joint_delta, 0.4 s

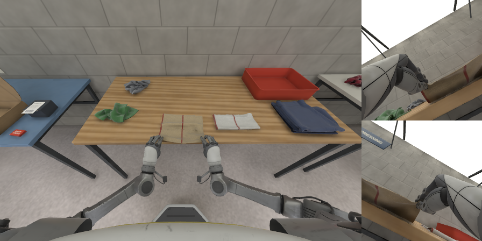R joints 9 41 -65 102 -98 -67 128, 493 -125 58, 94 17 -30, 30 1 95, 0, tips 18 44 134, 26 53 135, 4 52 136, -11 51 132. L joints -2 33 -49 102 -110 -52 131, 492 113 57, 94 -17 -30, -30 2 -95, 0, tips 17 -41 135, 25 -52 135, 9 -54 137, -11 -52 132. Torso joints 725. Base. Head 0 49. Camera 131 0 621, 66 0 -75, 0 -100 0

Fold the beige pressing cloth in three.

R509517537635755587283500t504534482i492479490m502489494r500500499 L474443571627820645148500t505462481i494519491m496513493 B500500500
